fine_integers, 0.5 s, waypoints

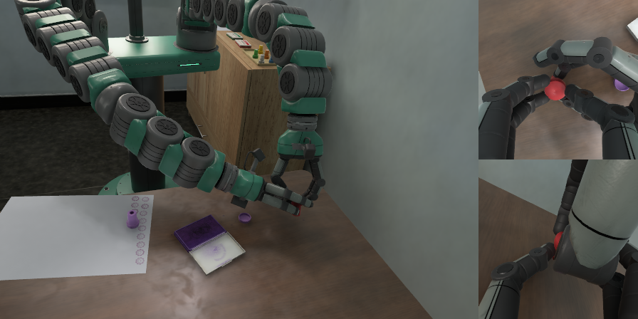R 935 45 45, 52 78 -33, 75 -24 62, 26, tips 0 -10 146, 12 51 147, -12 14 142. L 933 48 67, 35 -12 -93, -51 -86 -8, 16, tips 0 16 144, 12 -17 146, -12 -17 146. Camera 1297 -373 519, -67 48 -57, 51 85 12
93489,4473,4466,-16197,-18359,-17144,2575,0,-1032,14614,1152,5058,14657,-1152,1447,14208,93307,4821,6717,29530,-8349,5887,1609,0,1583,14419,1152,-1741,14615,-1151,-1731,14622

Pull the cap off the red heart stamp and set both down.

93586,4353,4266,-16234,-18350,-17129,1076,0,629,13872,1151,5120,14654,-1151,-995,12857,92510,5102,8808,29532,-8346,5892,45,0,-2045,12051,1151,1334,13095,-1151,1414,12966
